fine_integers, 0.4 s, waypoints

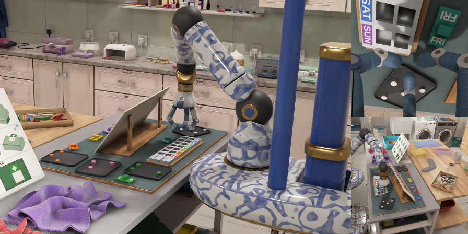R 400 -275 56, -1 2 -100, 95 -32 -1, 24, tips 0 -20 133, 17 10 132, -17 10 132. Base. Camera -312 1440 608, 39 -88 -26, -91 -41 4
40016,-27461,5560,-25337,-18245,-99,2361,0,-1976,13267,1723,1003,13245,-1707,986,13248,0,0,0

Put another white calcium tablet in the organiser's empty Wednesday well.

40892,-36656,4693,-24352,-19653,-139,2359,0,-1903,13199,1720,989,13199,-1734,992,13263,-6,-4,0
